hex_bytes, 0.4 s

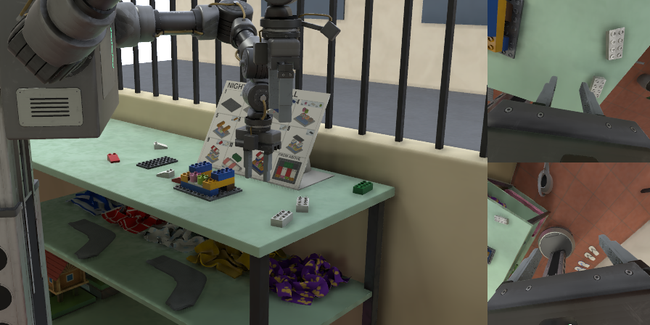R 62 197 1031, 0 100 0, 9 0 -100, 110. L 35 460 1490, -1 100 0, 84 1 -54, 44. Base. Camera 560, 0 27 96, 100 0 0

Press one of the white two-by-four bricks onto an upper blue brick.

80080080080080080000068FBC39967FF806726999800800800
